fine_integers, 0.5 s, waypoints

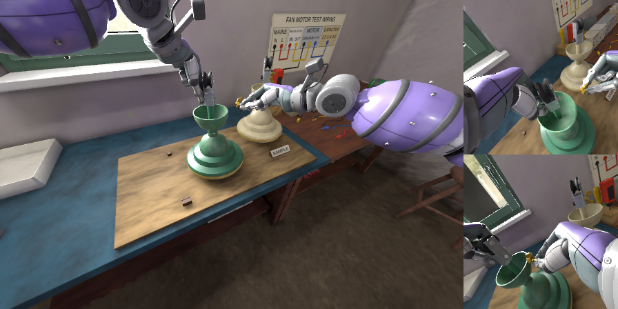R 598 -165 229, 22 87 -44, 97 -22 4, 0, tips 16 40 124, 18 52 126, 6 45 63, -10 43 56. L 618 -51 262, -5 -20 -98, -97 24 0, 0, tips 15 -36 124, 16 -57 125, 7 -45 62, -10 -43 56. Base. Camera 201 -22 421, 72 -19 -67, -26 -97 0
59822,-16521,22877,-17342,-14183,-11162,0,1575,3961,12361,1763,5154,12552,628,4471,6285,-1011,4303,5564,61834,-5109,26231,18302,-23351,1939,43,1522,-3572,12431,1584,-5737,12543,665,-4492,6238,-995,-4286,5572,0,0,0

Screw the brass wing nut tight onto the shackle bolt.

60588,-12130,24731,-16087,-12188,-12596,9,1869,6069,11456,2056,2974,11465,629,4426,6310,-1007,4227,5632,61834,-5108,26234,18299,-23350,1944,5,1785,-5461,11737,1910,-3899,11735,662,-4498,6236,-990,-4206,5620,-6,-16,1
